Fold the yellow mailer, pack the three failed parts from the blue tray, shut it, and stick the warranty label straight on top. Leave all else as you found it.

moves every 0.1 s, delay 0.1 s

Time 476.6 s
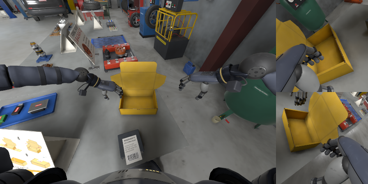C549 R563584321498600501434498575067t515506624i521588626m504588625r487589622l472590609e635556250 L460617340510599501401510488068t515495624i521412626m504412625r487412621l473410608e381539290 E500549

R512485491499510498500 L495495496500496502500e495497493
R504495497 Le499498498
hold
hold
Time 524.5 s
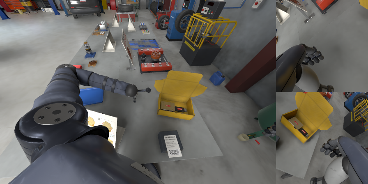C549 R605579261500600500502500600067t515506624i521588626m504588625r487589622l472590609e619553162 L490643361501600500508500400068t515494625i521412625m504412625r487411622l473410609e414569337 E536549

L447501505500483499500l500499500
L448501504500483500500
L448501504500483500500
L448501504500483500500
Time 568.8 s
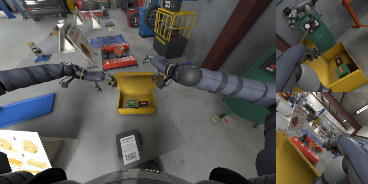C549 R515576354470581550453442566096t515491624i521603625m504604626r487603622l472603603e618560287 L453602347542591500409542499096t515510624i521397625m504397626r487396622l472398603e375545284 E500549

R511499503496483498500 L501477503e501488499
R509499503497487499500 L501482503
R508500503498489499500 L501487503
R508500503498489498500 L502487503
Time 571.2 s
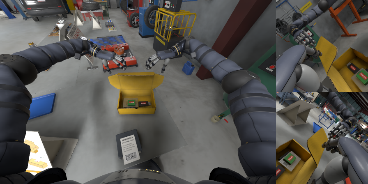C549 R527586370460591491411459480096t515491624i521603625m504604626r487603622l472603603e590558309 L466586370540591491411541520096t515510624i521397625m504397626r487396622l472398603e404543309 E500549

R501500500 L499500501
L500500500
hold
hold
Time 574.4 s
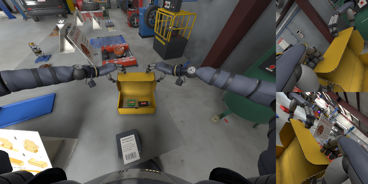C549 R522594364454584530430445545066t515505624i520586625m504586625r488581622l473582611e618560287 L471594364546583531430555454063t515491624i521415625m504412625r487417622l473419611e377545287 E500549

R494506500500504502500t500508500i501493500m500498500l499500499 L505506502500496498500i500507500m500503500r500502500l499499498
R496505500i501493500m500496500r500499500l500499500 Ll500500499
Lt500495500
R498505500499499499500
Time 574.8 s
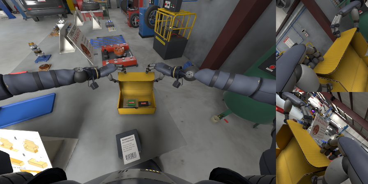C549 R521594365453582534434442548060t514510624i520584625m503586625r488580622l472581609e619555287 L472594364546581535435558451059t515488624i520416625m504413625r487419622l473417609e376548286 E500549

hold
hold
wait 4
Lt499495500e503495503
Ri502494501
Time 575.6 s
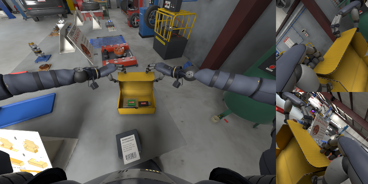C549 R521594365453582534434442548060t514510624i520583625m503585625r488579622l473581609e619556287 L472594364546581535435558451058t515488624i520416625m504413625r487419622l473418609e376548286 E500549

hold
Le504494504
Ri501495500
L503506501
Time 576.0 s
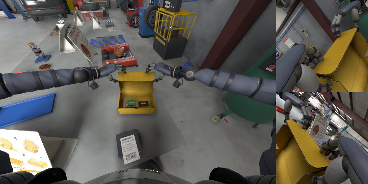C549 R521594365453582534434442548059t514510624i521583626m503585625r488579622l473581609e619556287 L472594364547581535435558451057t514487624i520416625m504413625r487419622l473418609e376546287 E500549

Rt500506500i501494500m500497500r500498500l500498500 Lt501493499i500506500m500502500r500502500l500502500e504493504
hold
Lr500502500
Rt501506500i500493500 Li501507500m500503500r500502500
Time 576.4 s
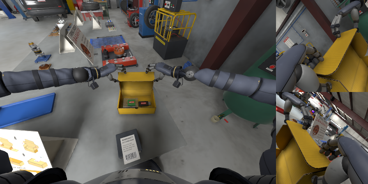C549 R521594365453581534434442548058t514510624i521583626m503584626r488578622l473579609e619556287 L472594364547581535435558452056t514486624i520417625m504413625r487420622l473419609e377544287 E500549

Rm500497499r500499500 Lt501495500l500501500
Ri500493499
R498506500m500497499
Rm500497500 Lm500503500
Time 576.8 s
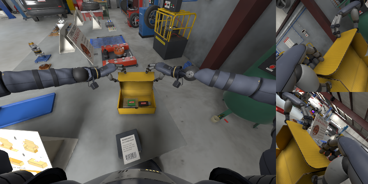C549 R521594365453581534434442548057t514511625i521582626m503584625r488577622l473579609e619556287 L472594364547581535435558452054t514485624i521417625m504414625r487422622l473420609e377544287 E500549

Rl500499500 L502506501t500494500
R498506499499499499500t501506500r500499500 L502507500t500495500
R499508494500496501500 L502509495499503500500t500497500m501502500r500501500
R499511489500492502500i501494500m500497500 L502511489501507498500t500498500i500505500l500501500
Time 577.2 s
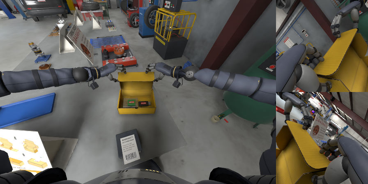C549 R520594364453581534434442547056t514511625i521582625m503583625r488577622l473578609e619556287 L472594364547581535435558452053t514485624i521418625m504414625r487422622l473420609e377544287 E500549

R500513487500490503500t501507499l500499500 L502513487501509497500t501499500
R500514487501490504500r500499500 L502514487501509497500i500504501m500501501
R500515488501490504500i500494500 L502515488500509497500
R499514488501490503500t500503500i500495500m501497500 L503515488500509497500t501496500i500504500m500503501
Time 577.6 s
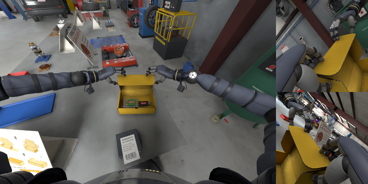C549 R521596359444577531433436537054t514513624i522581625m502583625r488576622l473577609e620572282 L472596358555577533434564461055t514486624i521418625m504413625r487423622l473421609e375547285 E500549

R499514488501490503500t500502500 L503514488501509497500t501493499i500506499
R499514488500490503500t500501500i499496500m501498500 L503514489501510497500m500505500
R499514489499488501500t500501500i499497500 L503514490499512500500
R498514489499486498500e494504505 L502514490498514503500i500505500
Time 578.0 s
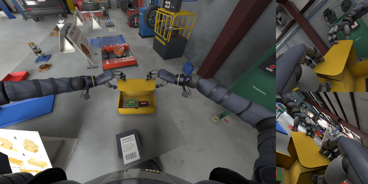C549 R521598353436572525432431526054t514513624i522580625m503583625r488575622l473577609e619583277 L472599352564572527434570473053t514485624i521420625m504414625r487423622l473421609e374550284 E500549

R499514490498484496500t500501500m501499500 L503514490498515504500t501496500i500504500
R499514491498484496500t501502500i499498500 L503514490498515505500t500498500i499503500m501502500e511496514
R498514492498487495500 L502514491498513506500i499502500e508500510
R498512492499489494500t500504500i498497500m501499500 L502513492498511507500t500498500i499501500e507500508
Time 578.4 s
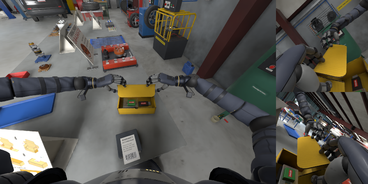C549 R521603347434574510427433511056t515510624i522580625m503582625r488575622l473577609e616585279 L473603346566574513427567487052t515485624i522421625m503415625r487423622l473421609e377547288 E500549

R498512492499490493500t500506500i498496500m501498500 L502512492498511507500t500498500e507501508
R498511492499490493500t501507500 L503511492499510507500t500498500
R498512491500491493500t500506500 L503512492499510507500t500498500i499501500
R498513491500492492500t500505500i499498500 L502513492500509508500m501500501e507498508
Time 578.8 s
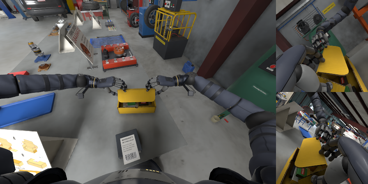C549 R521607342439580500420439499055t515511624i522579625m503581625r488575622l473577609e614583282 L473607341561580502420561498054t515487625i522421625m503416625r487423622l473421609e380546291 E500549

R499511492500496490500t500504500 L502511492500504510500e503495503
R499508492500500487500t500503500i499499500 L501508492500500512500i499500500e501490500
R500506492501502486500t500503500m501500501 L501506492500498514500i499501500e501487499
R501506493501502487500 L500506493500498514500t500494500i499502500m500501500e501487499
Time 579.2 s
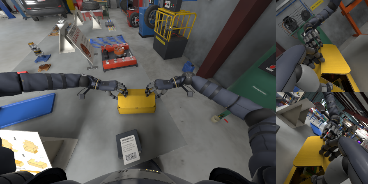C549 R521612338451587496413451494055t515510625i522579626m504581625r488575622l473577609e614581284 L472613337549587498413549504055t515488625i522420625m504415626r487423622l473421609e382545292 E500549

R501511493500501492500r500499500l500499500 L500511493e500496499
R500517492500501497500i499501500r500507500l500507500 L500517492500499503500t500499500i499500500r500495500l500495500e498507499
R500520491t500499500i499503500l500506500 L500520492t500499500i500502500m500502500r500501500l500501500
R500516493l500506500 L500516493t500502500i500499500r500496500l500496500
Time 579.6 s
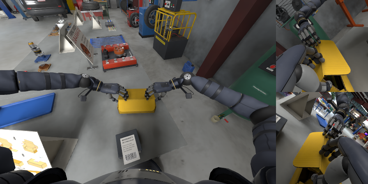C549 R521617335462593498408462495052t515513625i521579626m504582626r488576622l472578609e616578283 L472617334538593499407538502051t515484625i521421625m504415626r487422622l473420609e381543292 E500549

Ri500502500 Lt500504500i500498500m500504500
Rm500500499 L500501499m500505500
hold
R500492503 L500492503m501504499
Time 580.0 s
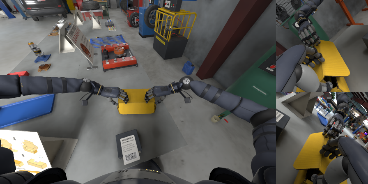C549 R521621333462593498408462496054t515512625i521582626m504581625r488582622l472584609e616580282 L472621332537593499407537502053t515487625i521419625m504417626r487419622l473416609e381546291 E500549

R500475509 L500475509
R500464513m500500501 L500464514
R500466514 L500466515
R500471513 L500471513m500499500
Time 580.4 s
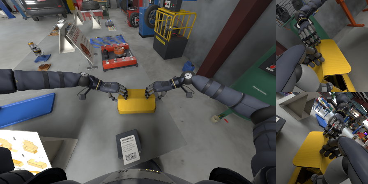C549 R521612336462593498408462496055t515512625i521582626m504581625r488582622l472584609e616577284 L472612335537593499407537502053t515488625i521419625m504421625r487418622l473416609e381540291 E500549

R499472513e495487511 L500473513m499498501
R499478511 L500478511
R500489505 L500489505
R500498501
